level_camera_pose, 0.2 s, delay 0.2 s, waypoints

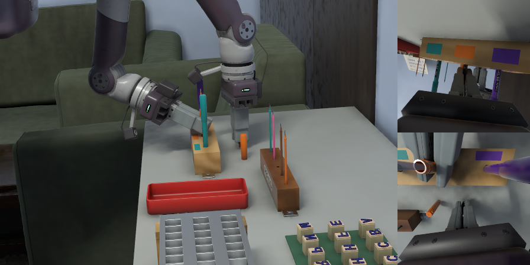R 61 436 1313, -1 100 0, -24 0 97, 8. L -13 398 1277, 86 43 -26, 29 0 96, 9. Base. Camera 466, -2 31 95, 100 6 0
R515609578499600500476500597008 L497599569586543474529500596009 B500500500

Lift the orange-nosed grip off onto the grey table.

R515610578500600500475500597000 L497600569586543473530500595000 B500499500
